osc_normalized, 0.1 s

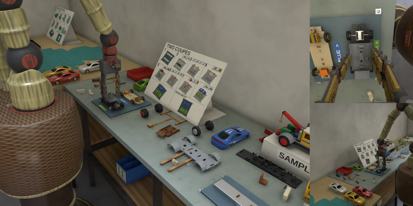R 387 21 66, -3 1 -100, -100 1 3, 54. Base. Camera -157 -1096 647, 52 72 -46, 81 -58 1

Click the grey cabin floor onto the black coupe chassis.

[0.000, 0.000, 0.000, 0.003, -0.004, 0.008, 0.47, 0.000, 0.000, 0.000]
